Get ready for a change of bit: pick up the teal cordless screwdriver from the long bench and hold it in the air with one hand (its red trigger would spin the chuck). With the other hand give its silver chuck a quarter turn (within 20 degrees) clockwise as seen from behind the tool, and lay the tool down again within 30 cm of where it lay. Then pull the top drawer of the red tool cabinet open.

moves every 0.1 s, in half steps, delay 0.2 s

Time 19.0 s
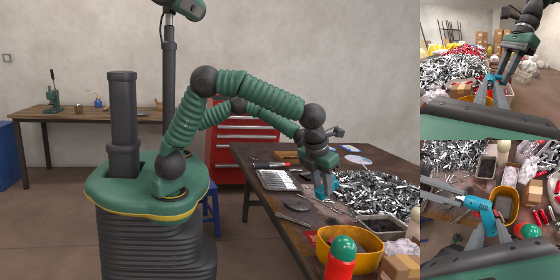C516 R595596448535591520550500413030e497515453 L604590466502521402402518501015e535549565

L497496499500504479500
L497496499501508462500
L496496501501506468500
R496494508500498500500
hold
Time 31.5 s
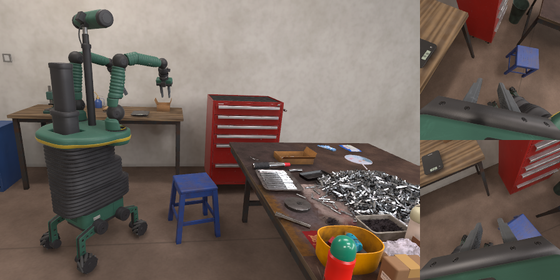C516 R422572771503590544600500493041e364510681 L335578816543589513527501404040e275509732

B566520501
B565520501
B562519500
B558518500
B554516501
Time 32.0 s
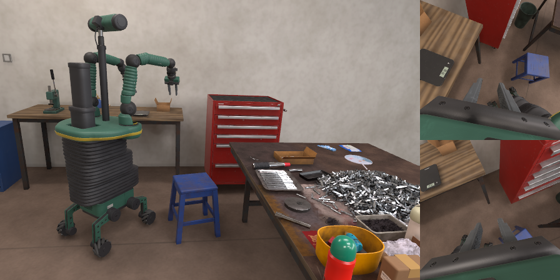C516 R431572809503590544600500493041e374510719 L344578853543589513527501404040e284509769

B550515501
B545513500
B539512500
B532510500
B526508500
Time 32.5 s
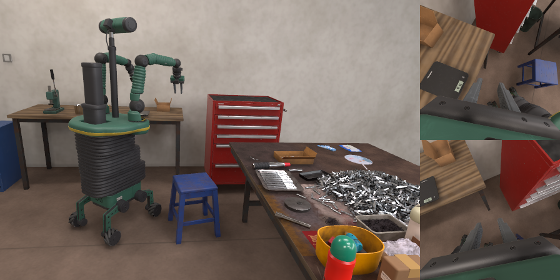C516 R438572837503590544600500493041e381510748 L351578882543589513527501404040e291509798

B519506500
B511503500
B504501500
hold
hold
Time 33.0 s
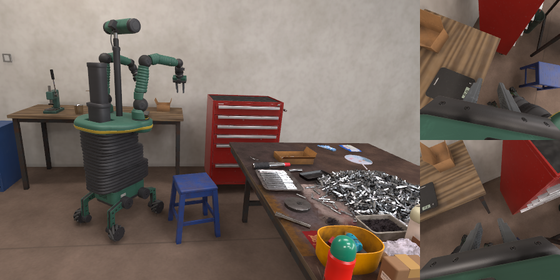C516 R441572848503590544600500493041e384510761 L354578893543589513527500404040e294509811

hold
hold
hold
hold
hold
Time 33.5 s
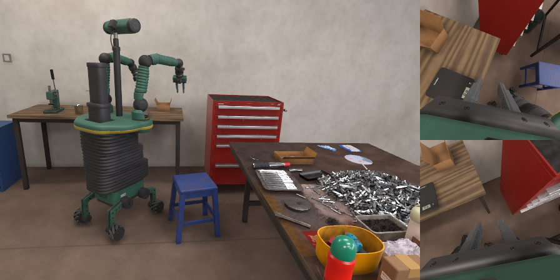C516 R441572848503590544600500493041e384510762 L354578893543589513527501404040e295509811

R504498499503504503509
R511502501508508504500
R521506502513512508500
R530506503519516513500
R537508503524520516500
R539510503524524516500
